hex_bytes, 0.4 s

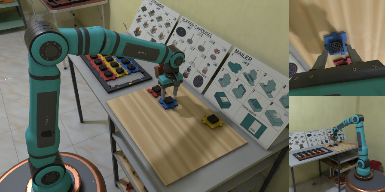R 139 828 1018, 0 100 0, -90 0 -44, 58. Camera 893, 1 63 77, 100 -2 0

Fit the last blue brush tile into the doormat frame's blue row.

7F98118DF800800800789
